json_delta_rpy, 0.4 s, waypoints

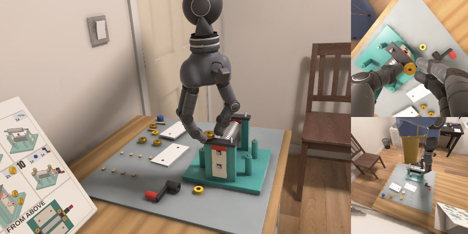R 746 25 148, -1 0 -100, 95 32 -1, 23, tips 0 -24 177, 15 22 178, -15 21 178. Camera 778 612 429, 7 -92 -38, -100 -4 -8

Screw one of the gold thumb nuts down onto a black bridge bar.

{"arm": {"position": {"x": -0.2, "y": -1.7, "z": -0.4}, "rotation": {"roll": 0.4, "pitch": -0.5, "yaw": 43.8}, "grip": 0.16, "thumb": {"thumb_x": 0.0, "thumb_y": -1.0, "thumb_z": 0.3}, "index": {"index_x": 0.0, "index_y": 0.6, "index_z": 0.0}, "middle": {"middle_x": 0.0, "middle_y": 1.6, "middle_z": -0.2}}}
